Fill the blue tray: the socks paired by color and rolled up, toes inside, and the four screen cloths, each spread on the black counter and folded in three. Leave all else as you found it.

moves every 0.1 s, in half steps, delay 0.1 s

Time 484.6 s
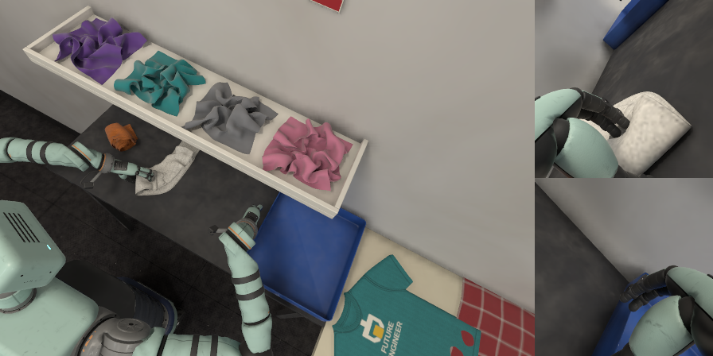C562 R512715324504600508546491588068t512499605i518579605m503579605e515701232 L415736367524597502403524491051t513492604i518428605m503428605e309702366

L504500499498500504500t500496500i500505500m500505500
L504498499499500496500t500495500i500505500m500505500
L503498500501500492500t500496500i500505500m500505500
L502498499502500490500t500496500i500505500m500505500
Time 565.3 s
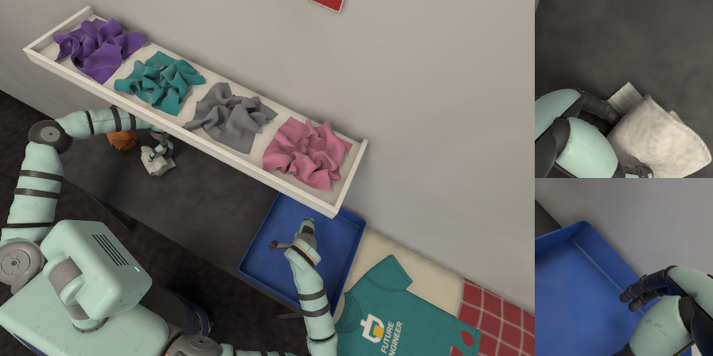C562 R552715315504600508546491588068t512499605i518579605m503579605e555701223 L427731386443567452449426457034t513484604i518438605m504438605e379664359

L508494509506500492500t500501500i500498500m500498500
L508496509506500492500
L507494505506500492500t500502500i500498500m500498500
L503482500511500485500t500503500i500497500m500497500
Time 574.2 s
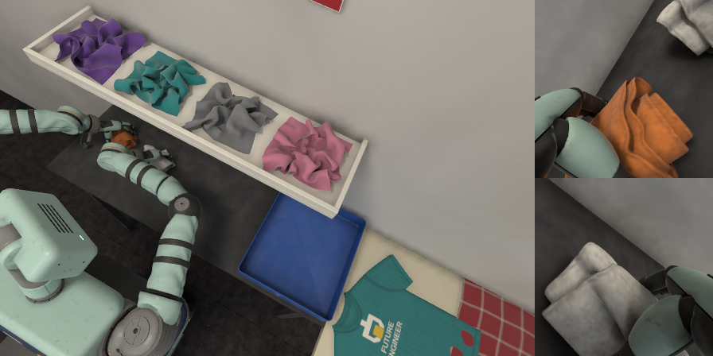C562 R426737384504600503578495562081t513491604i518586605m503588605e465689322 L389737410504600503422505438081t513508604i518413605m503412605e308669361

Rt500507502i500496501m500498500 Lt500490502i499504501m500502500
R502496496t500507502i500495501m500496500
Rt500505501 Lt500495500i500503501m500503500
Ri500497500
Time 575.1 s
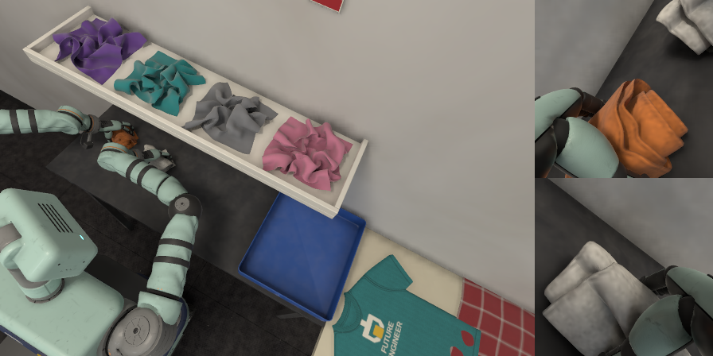C562 R426737384504600503578495562066t513501606i518578606m503582605e465689322 L389737410504600503422505438065t513496606i517420606m503417605e308669361

Lt500498500i500501500
Rt500501500i500499500m500499500 Lt500498500i500502500m500502500
Rt500501500
Ri500499500m500499500 Lt500498500
Rt500501500m500499500 Li500501500m500501500
Rt500501500i500499500 Lt500498500m500501500
Rm500499500
Rt500501500i500499500m500499500 Li500501500m500501500
Lt500498499m500501500
Rm500499500
Ri500499500 Li500501499m500502500
Lt500497500i500503500m500503500
R500494497t500504500i500497500m500498500 L500494497t500493500i500506500m500505500
Rt500505500i500496500 Lt500491500i500507500m500506500
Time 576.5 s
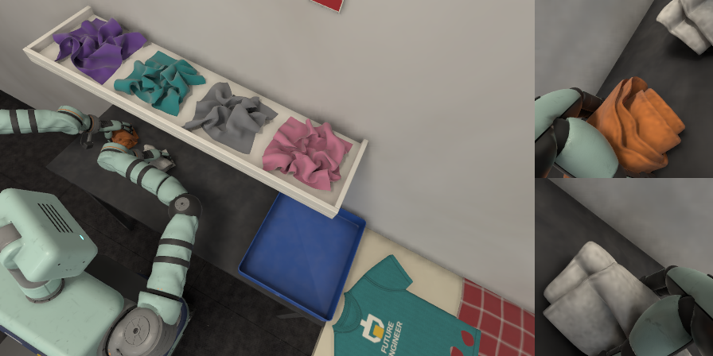C562 R426737384504600503578495562060t513505606i518575606m503579605e465689322 L389737410504600503422505438053t513489605i517426606m503423605e308669360

R500494497t500505500m500498500 Lt500492499i500506499m500505500
Rt500505500i500496500m500497500 L502494496t500492499i500506499m500505500
R502494496 Lt500492498i500506499m500506499
Rt500504499i500497499m500497500 Lt500492498i500507499m500507499
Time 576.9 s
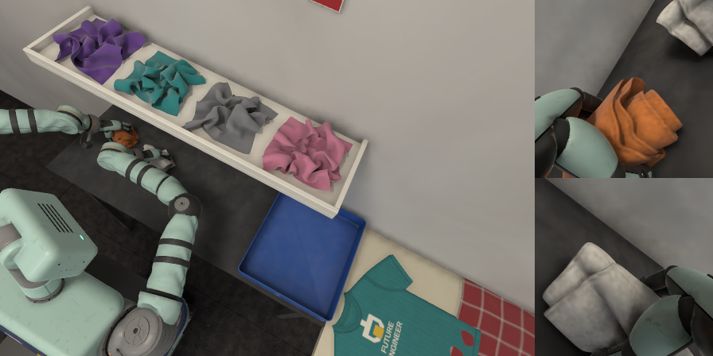C562 R426737384504600503578495562052t513510606i518571606m503577605e465689322 L389737410504600503422505438039t513482604i517432605m504428605e308669360

Rt500504499i500497499m500497500 Lt500493499i500506500m500507500
Rt500504499i500496500m500496500 Lt500494499i500505499m500505500
Rt500508498i500492499m500492499 Lt500495500i500505500m500504500
Rt500508498i500491499m500492499 L500496497t500495499i500505499m500504499
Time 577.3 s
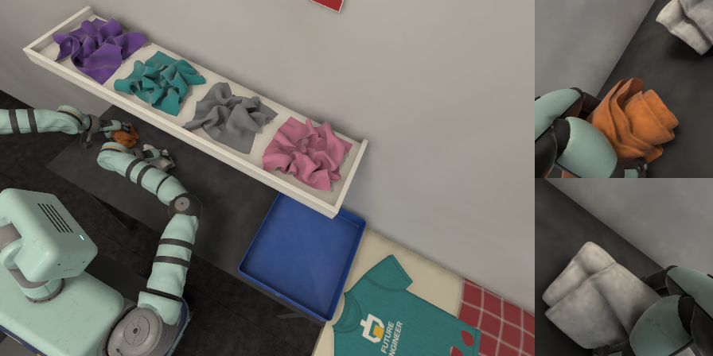C562 R426737384504600503578495562042t513515605i518567606m504572605e465689322 L389737410504600503422505438025t513474603i517439605m504436605e308669360

Rt500508498i500491498m500492499 Li500505500m500504500
Rt500507499i500493499m500493500 Lt500495499i500505499m500504500
Rt500506499
Rt500505500i500495500m500496500 Lt501495499i500504499m500503499
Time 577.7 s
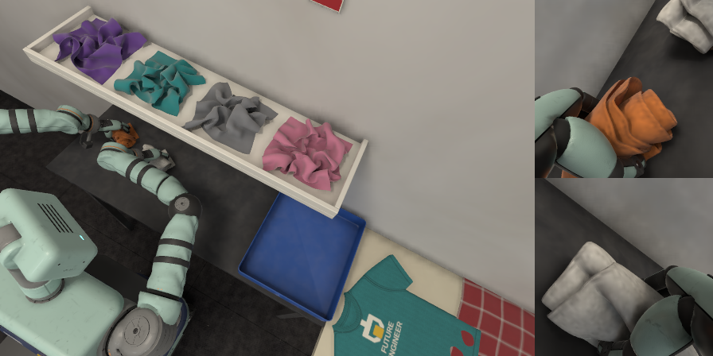C562 R426737384504600503578495562027t513522603i518559604m504563604e465689322 L389736410504600503422505438018t513472603i517443604m504439605e308669360

Rt500505500i500495500m500496500 Lm500503500
Rt500505499
Rt500506499i500495499m500496500 Lt500496499i500503500
Rt500506499i500495499m500496500 Li500504500m500502500
Ri500495499 Lt500496499
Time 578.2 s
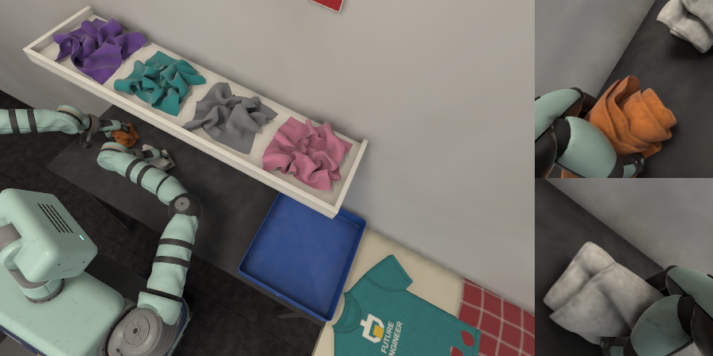C562 R426737384504600503578495562019t513525603i518555605m504559605e465689322 L389736410504600503422505438015t513470602i517444604m504442605e308669360

Rt500505499i500495499m500497499 Lt501495499m500502499
Rt500506498m500497499 Lt501496499
Rt500505499 Lt500497500
Rt500504499m500498500 Lt500498500i500502499m500501500
R500494497t500502500i500498500 L500494497t500500501i500501500
R502482496502498499500t500501500 L500482497502498499500t500501501m500500501
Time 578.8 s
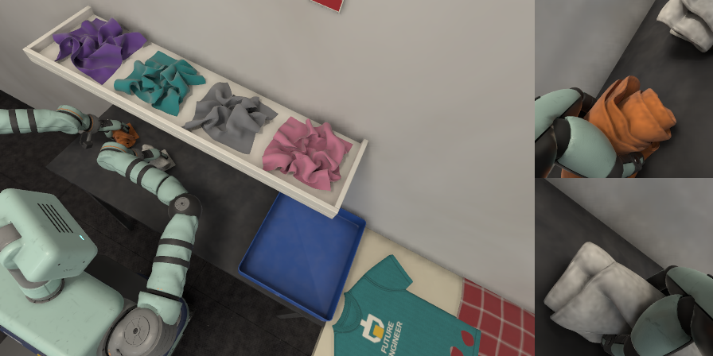C562 R426737384504600503578495562014t513527603i518552604m504555604e465689322 L389737410504600503422505438013t513469603i517445605m504443604e308669360

R503468495505496496500t500500501i500499500 L500466497505496496500t500501500i500499500
R505458493506496495500m500500501 L500458497506496495500t500501500
R505456493503496495500t499500500 L502458496505496496500
R521464488503492495500i500499500 L506464492505492496500
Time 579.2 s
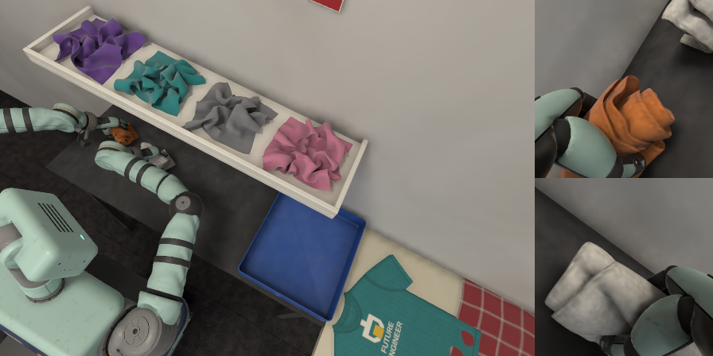C562 R427731384506600506577491563016t513525604i518553605m504555605e466685321 L389731410507600506423509437016t513472604i517444605m504443605e306668359

R540470482505490496500t500501500m500499500 L514470491505490496500t500500501
R551472480503488497500t500501500 L518470490503490497500i500500501
R551472480503488497500i500499500 L518472490503490497500
R549472480503488497500t500501500 L517472489503490497500
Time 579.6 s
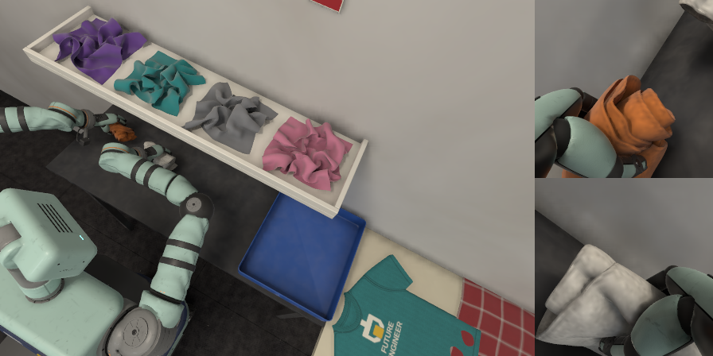C562 R434725381509599509572487569018t513524604i518553605m504556606e476682319 L392724409509599509428513432018t512473605i517443605m504443605e306667358

R549474480502488496500 L515472490505490496500i500502500m500501500
R549474480502488496500e553508476 L515472490505490496500
R549474480503488497500e553512473 L517472489503490497500e515488506
R551472480503490497500 L518472490503488497500m500501500
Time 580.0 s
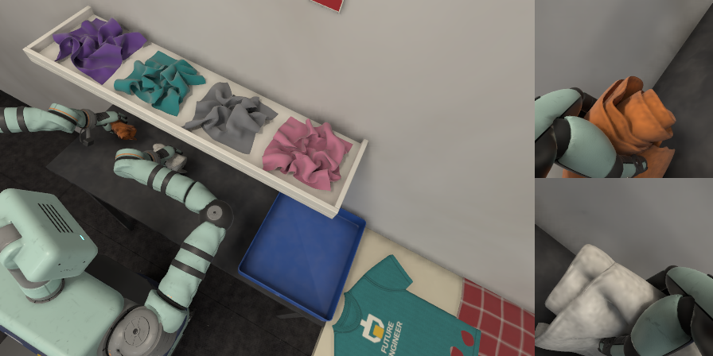C562 R445719377510599513564484575018t513524605i518553605m504555606e489681313 L395719408511599513434516427017t512473605i517444606m504443605e307666358

R551472480503490497500 L518472490503488497500
R549472480502488496500 L517472489503490497500m500501500
R550474479502488496500 L517474489505490496500
R559482477502490499500 L533482483503492497500
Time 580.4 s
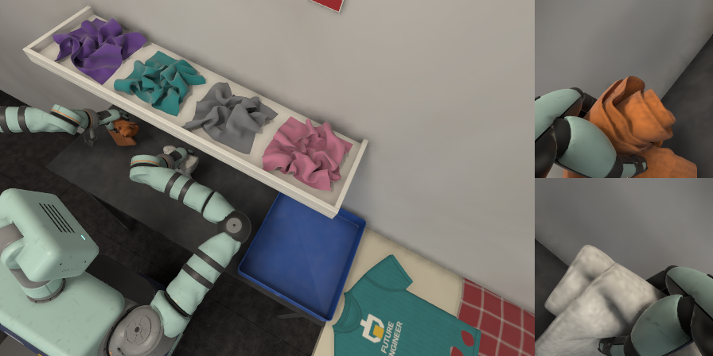C562 R457713373511598517556480580018t513524605i518553605m504555605e503681304 L399713406512598516441520421017t512473605i517444606m504444606e310663359

R569492471500492500500 L552490475500494500500
R575496468500494500500 L561494473500494500500
R575496468500494500500 L562494471500494500500
R572494468500494500500 L561494473500494500500
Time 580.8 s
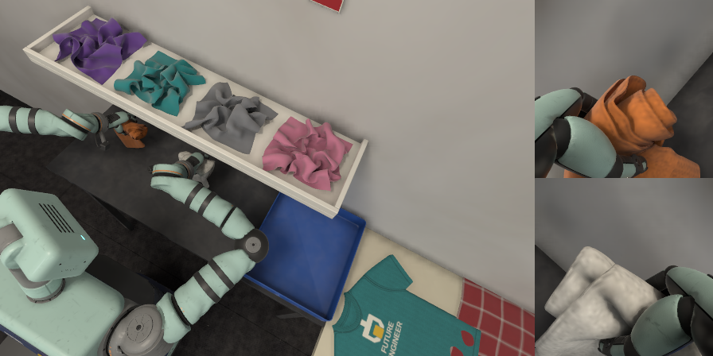C562 R471712368511598518551479583018t513524605i518553605m504555605e512683294 L409712402511598517445521419017t512473605i517444606m504444606e317661363

R572494468500494500500 L559494471e566484520
R574496469500494500500 L559496471502496499500
R571496469500494500500 L556494474502494499500
R544496478 L536496483
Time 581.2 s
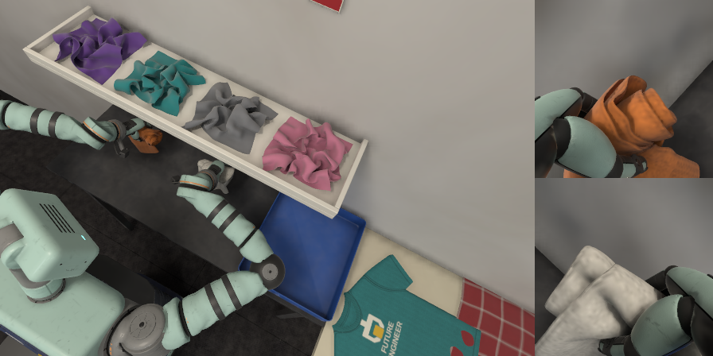C562 R489711361510598519547479586018t513524605i518553605m504555605e524686275 L424711396511598518449521417017t512473605i517444606m504444606e335657368

L512496493
R497496500499500498500
hold
hold
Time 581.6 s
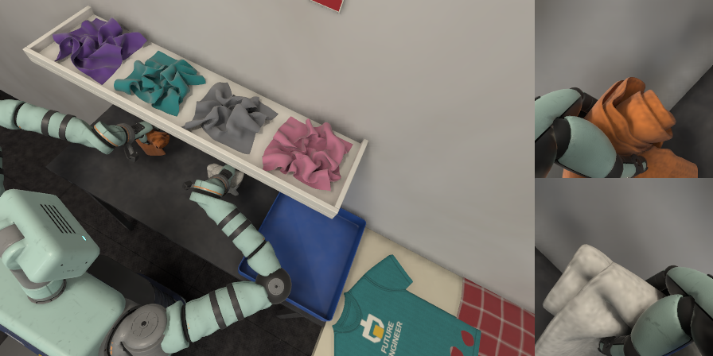C562 R493711359510598518546479587018t513524605i518553605m504555605e525686273 L427711394511598518450521416017t512473605i517444606m504444606e336657368

hold
L499498498
R497498500
hold
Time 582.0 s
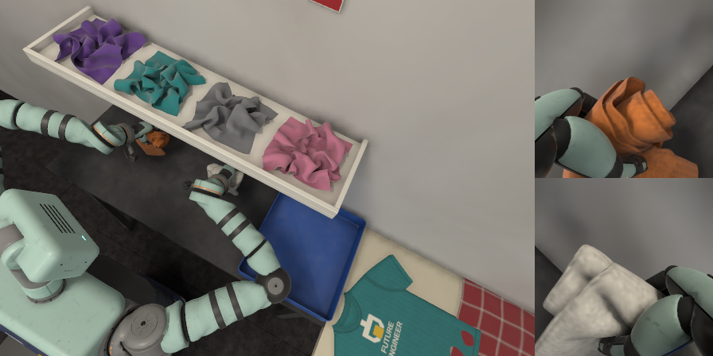C562 R493711359510598518546479587018t513524605i518553605m504555605e525685273 L427711394511598518450521416017t512473605i517444606m504444606e336657368

hold
R497496497
hold
hold
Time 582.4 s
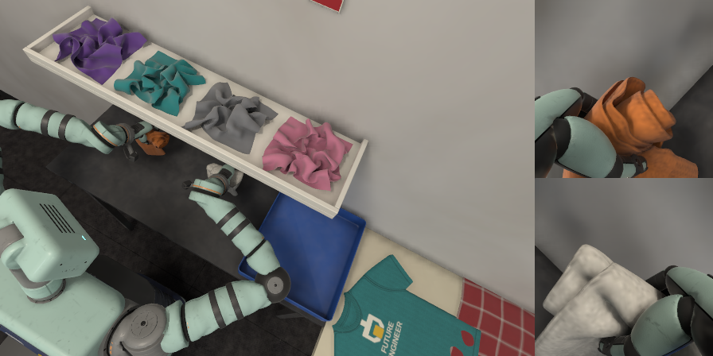C562 R493712360510598518546479587018t513524605i518553605m504555605e525686273 L427711394511598518450521416017t512473605i517444606m504444606e336657368

R499496498
hold
hold
hold
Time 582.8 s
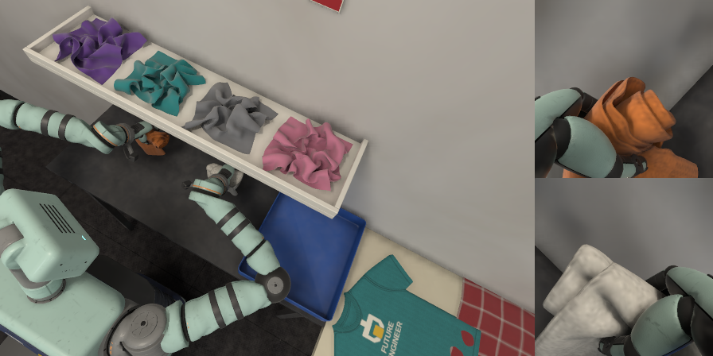C562 R493711360510598518546479587018t513524605i518553605m504555605e525686273 L427711394511598518450521416017t512473605i517444606m504444606e336657368

hold
hold
hold
hold
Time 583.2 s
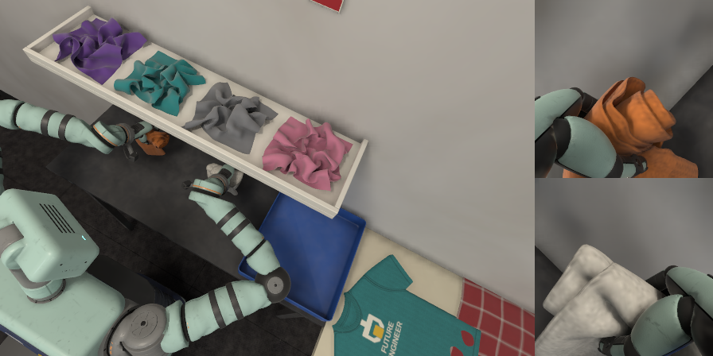C562 R493711360510598518546479587018t513524605i518553605m504555605e524686273 L427711394511598518450521416017t512473605i517444606m504444606e336657368

hold
hold
hold
R500482497504500499500 L514484488503498497500
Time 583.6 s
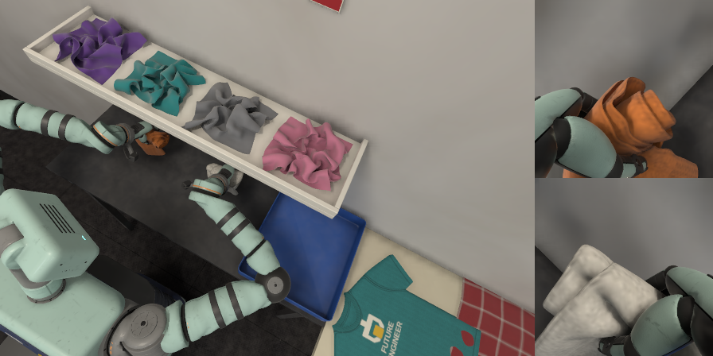C562 R493711360510598518546479587018t513524605i518553605m504555605e524686273 L427711394511598518450521416017t512473605i517444606m504444606e336657368

R503470495507500496500 L532470479507498496500
R505466493507500496500 L539464475507500496500
R503468495507500496500 L536468475507500496500
R500478497 L521478485
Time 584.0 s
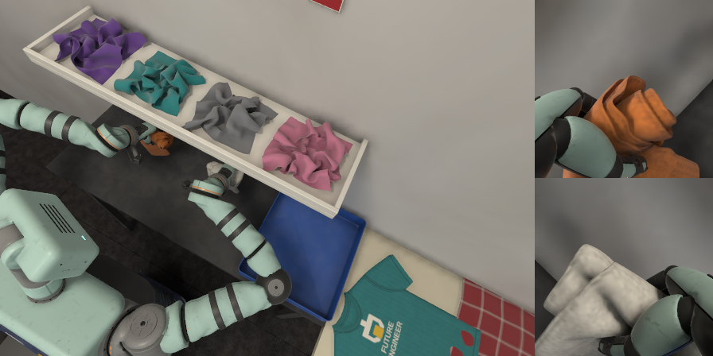C562 R494706359512597523545474585018t513524605i518553605m504555605e525683272 L434706391513597522451526417017t512473605i517444606m504444606e343654368

hold
hold
hold
hold
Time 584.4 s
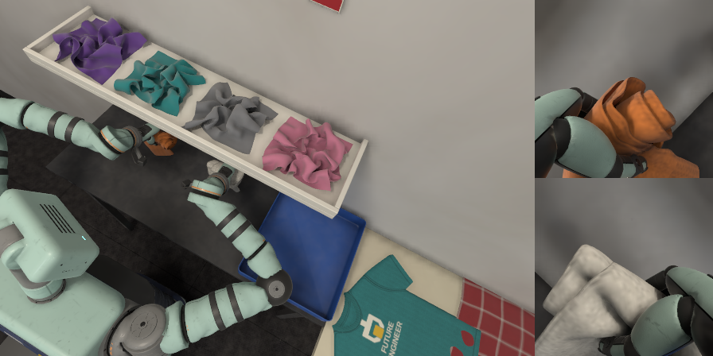C562 R494704359512596524545473585018t513524605i518553605m504555605e525683272 L435704390514596524451527417017t512473605i517444606m504444606e344653368

R499496496
B500499500
B500491500
B501476500
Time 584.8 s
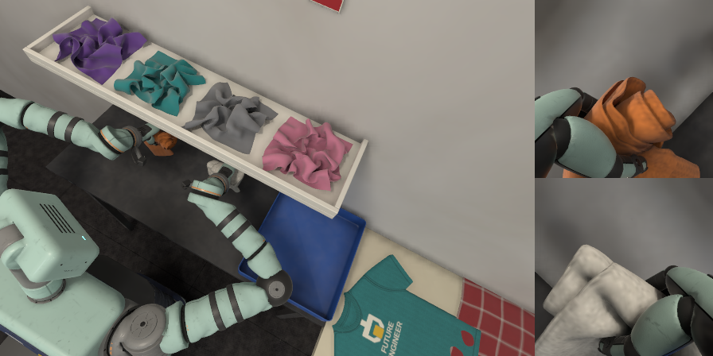C562 R494704359513596524545473585018t513524605i518553605m504555605e526683271 L436704390514596524451527417017t512473605i517444606m504444606e346653367

R506498495 B502462500
L515496490 B502454500
B501452500
B501458500
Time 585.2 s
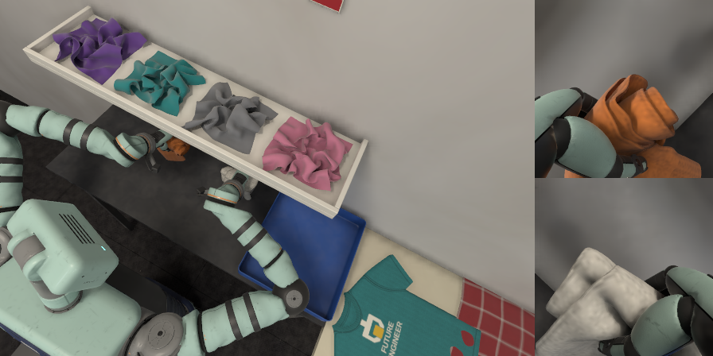C562 R511705351512596524545473585018t513524605i518553605m504555605e543683263 L452704382513596524451527417017t512473605i517444606m504444606e363653359

R490494501502498499500 B501470500
R487494503 B501486500
hold
B500500500
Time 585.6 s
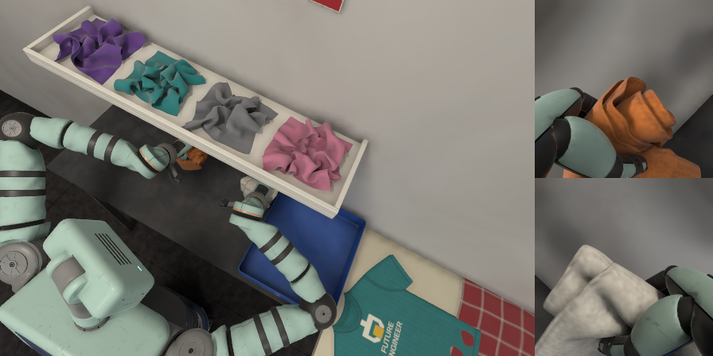C562 R520705346512596525544472585018t513524605i518553605m504555605e550683260 L462704377513596524451527417017t512473605i517444606m504444606e369653356

B500499500
B500498500
B500497500
B500497500
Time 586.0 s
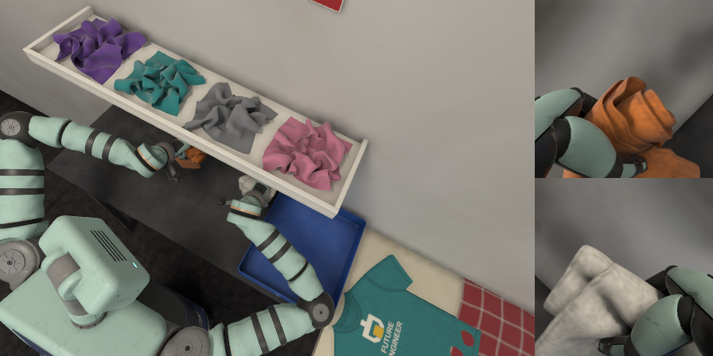C562 R520704346512596525544472585018t513524605i518553605m504555605e551683259 L462704377514596524451527417017t512473605i517444606m504444606e371653355

B500496500
B500496500
B500495500
B500494500
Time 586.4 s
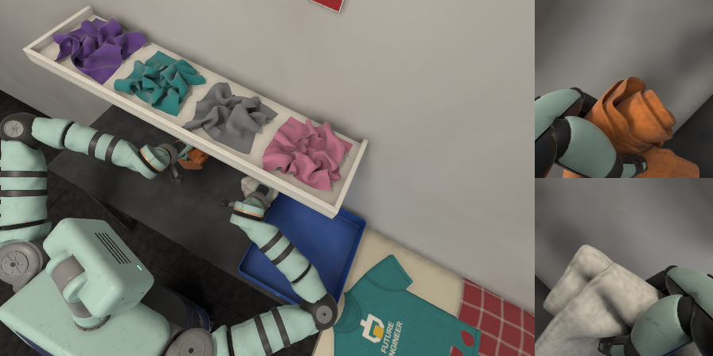C562 R521704346512596525544472585018t513524605i518553605m504555605e552683258 L463704377514596524451527417017t512473605i517444606m504444606e372653355

B500494500
B501494500
B501493500
B500492500
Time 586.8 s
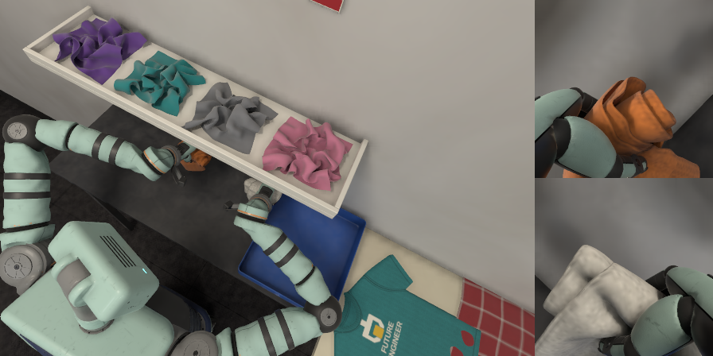C562 R524704344512596525544472585018t513524605i518553605m504555605e555683257 L465704375514596524451527417017t512473605i517444606m504444606e374653354

B500492500
B500492500
B500491500
B501490500
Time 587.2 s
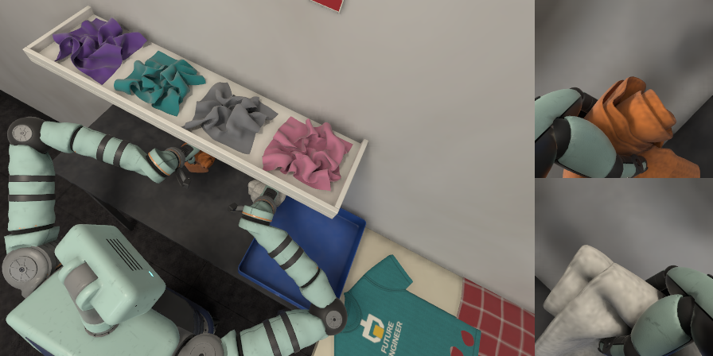C562 R527704343512596525544472585018t513524605i518553605m504555605e559683255 L469704374514596524451527417017t512473605i517444606m504444606e378653352

B501490500
B500490500
B500490500
B500490500
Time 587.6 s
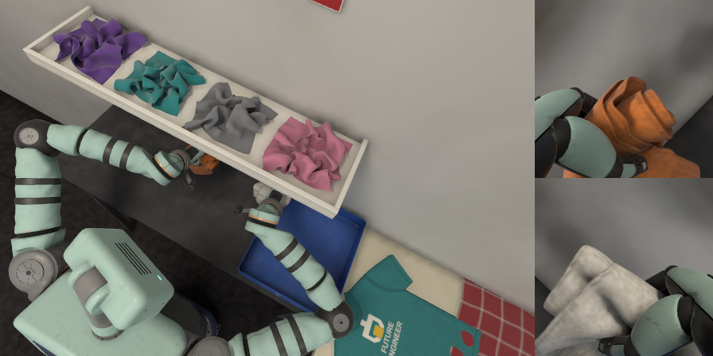C562 R531705341512596525544473585018t513524605i518553605m504555605e563683253 L473704372513596524451527417017t512473605i517444606m504444606e382653350

B500490500
B501490500
B501489500
B500489500
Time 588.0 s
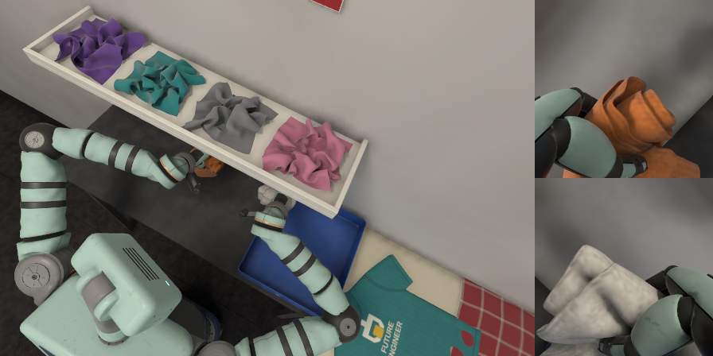C562 R535704339512596525544472585018t513524605i518553605m504555605e566683252 L476704370514596524451527417017t512473605i517444606m504444606e385653348

B500489500
B501489500
B501489500
B500489500
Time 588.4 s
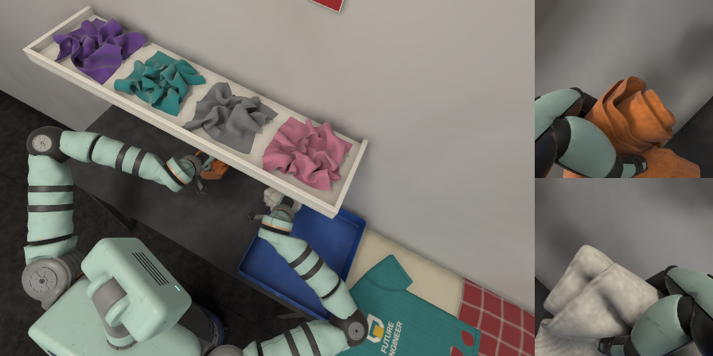C562 R540704337512596525544472585018t513524605i518553605m504555605e572683249 L481704368514596524451527417017t512473605i517444606m504444606e391653346

B500490500
B500490500
B500490499
B501490500
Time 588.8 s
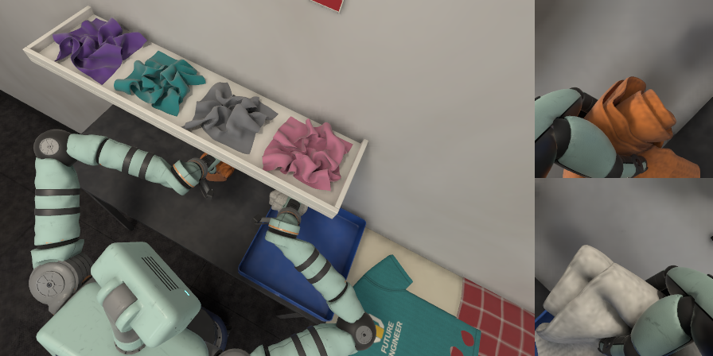C562 R543704335512596525544472585018t513524605i518553605m504555605e575683247 L485704366514596524451527417017t512473605i517444606m504444606e394653344

B501490500
B500490500
B500491500
B500491500
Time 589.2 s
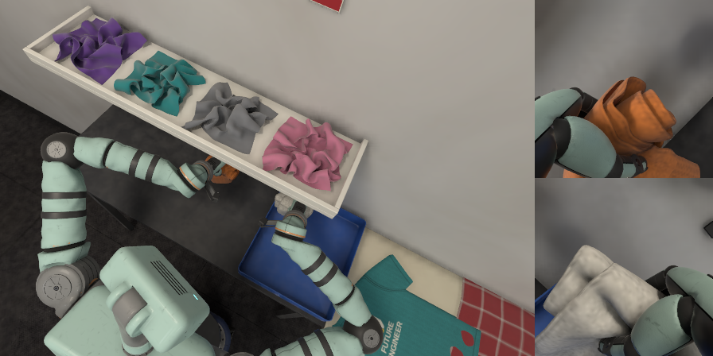C562 R548705333512596525544473585018t513524605i518553605m504555605e579683245 L489704364513596524451527417017t512473605i517444606m504444606e398653342

B500491500
B501492500
B501492500
B500493500
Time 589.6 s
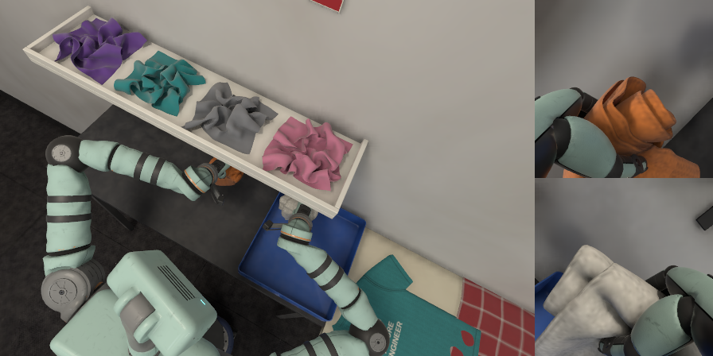C562 R551704331512596525544472585018t513524605i518553605m504555605e582683244 L493704362514596524451527417017t512473605i517444606m504444606e401653341

B500493500
B500494500
B500494500
B500495500
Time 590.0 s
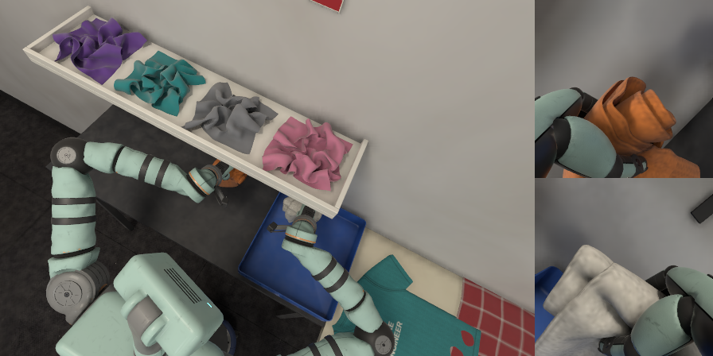C562 R554704330512596525544472585018t513524605i518553605m504555605e585683242 L495704361514596524451527417017t512473605i517444606m504444606e404653339

B500496500
B500496500
B500496500
B500497500
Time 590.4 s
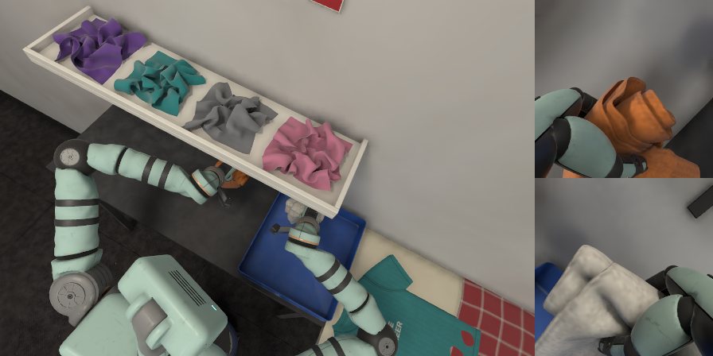C562 R556704329512596525544472585018t513524605i518553605m504555605e587683241 L497704360514596524451527417017t512473605i517444606m504444606e406653338

hold
B500499500
hold
B501498500
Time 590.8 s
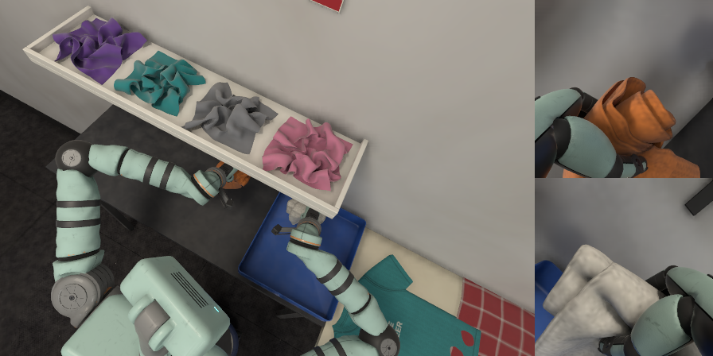C562 R556704329512596525544472585018t513524605i518553605m504555605e587683241 L498704360514596524451527417017t512473605i517444606m504444606e407653338

B501488500
B501474500
B501464500
B501462500
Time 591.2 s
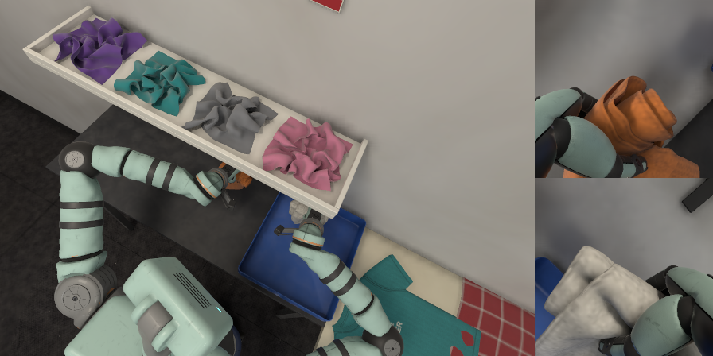C562 R560704327513596524544472585018t513524605i518553605m504555605e593683239 L501704358514596523451527417017t512473605i517444606m504444606e412653336

B501470500
B501485500
hold
hold
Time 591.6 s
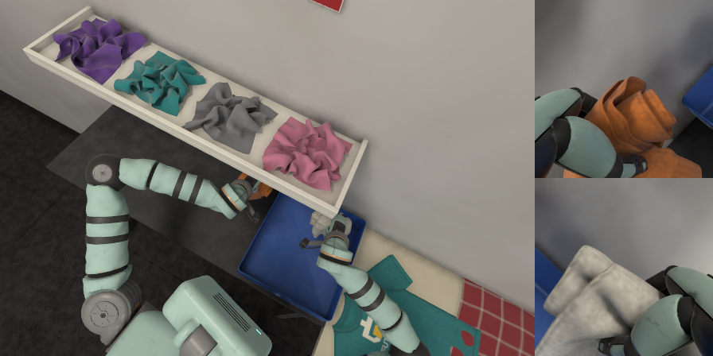C562 R575705320512596525545472585018t513524605i518553605m504555605e604683234 L516704351513596524451527417017t512473605i517444606m504444606e423653330

hold
hold
hold
hold
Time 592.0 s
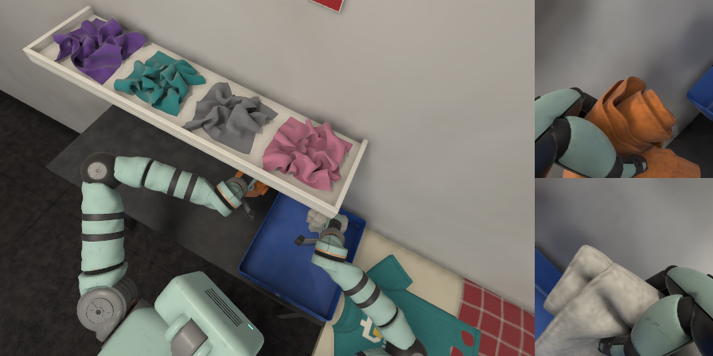C562 R572704321512596525544472585018t513524605i518553605m504555605e604683234 L514704352514596524451527417017t512473605i517444606m504444606e423653330

hold
hold
hold
hold
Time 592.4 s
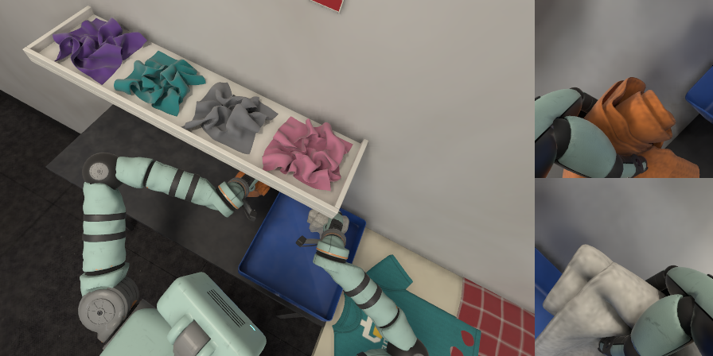C562 R572704321512596525544472585018t513524605i518553605m504555605e604683234 L514704352514596524451527417017t512473605i517444606m504444606e423653330

hold
hold
hold
hold
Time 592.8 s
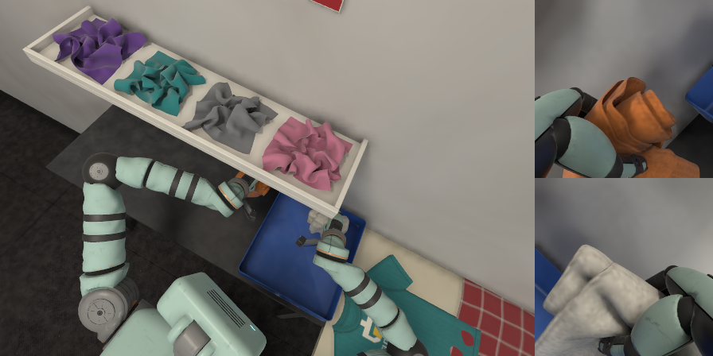C562 R572704321512596525544472585018t513524605i518553605m504555605e604683234 L514704352514596524451527417017t512473605i517444606m504444606e423653330

hold
hold
hold
hold
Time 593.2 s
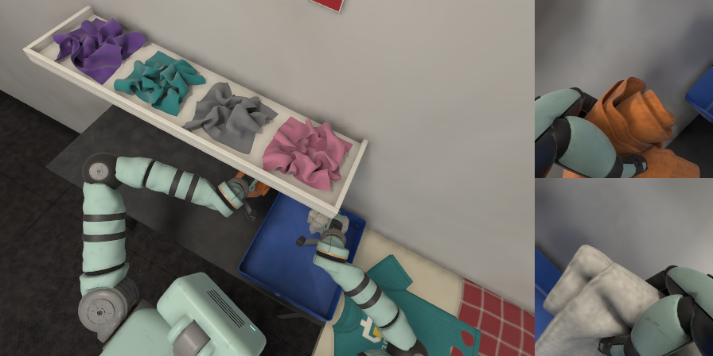C562 R572704321512596525544472585018t513524605i518553605m504555605e604683234 L514704352514596524451527417017t512473605i517444606m504444606e423653330

hold
R521496506500496500500 L537498495500502500500
R540498513500494500500 L574498492
R550500516498494501500 L590500489498502501500
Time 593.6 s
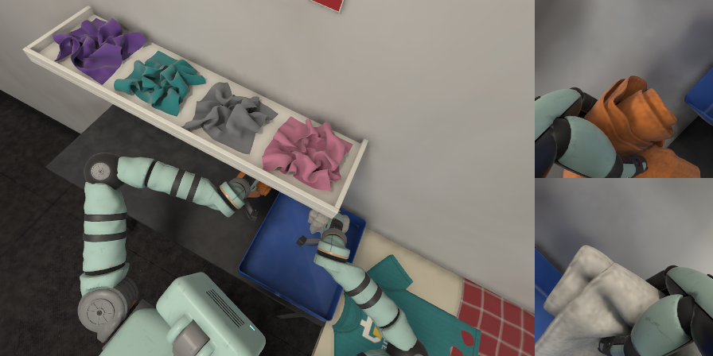C562 R575704322512596525543473586018t513524605i518553605m504555605e604684232 L519704352514596523450527418017t512473605i517444606m504444606e431653331

R550498516498494501500 L590498489500504500500
R548496517500492500500 L588496489499504498500
R543496516500494500500 L583498490499504498500
R534504513496496501500 L571506495497502500500
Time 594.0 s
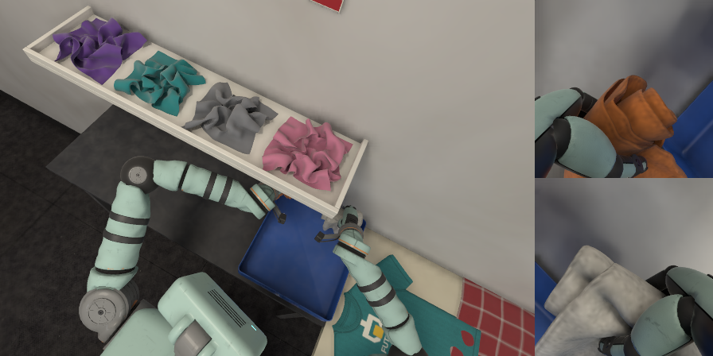C562 R585705326510597524539474588018t513524605i518553605m504555605e605686230 L537705350513597522449525418017t512473605i517444606m504444606e445655330

R529512510491498502500 L560514499494502502500e567522486
R526518509490500503500 L554518502491500505500
R522518508493500504500 L550518500491500505500
R513522503494500502500 L528524500
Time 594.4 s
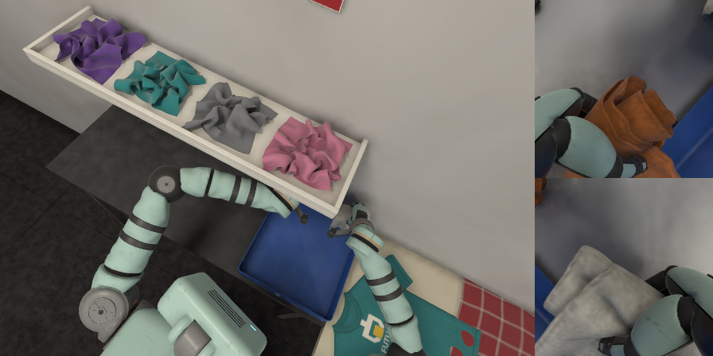C562 R593708329508598518538480590018t513524605i518553605m504555605e605687231 L552708350510598517447520417017t512473605i517444606m504444606e460659326

R503528500 L507528499
R496532501 L497532500
R494532500 L496532498
R492532491 L492532491
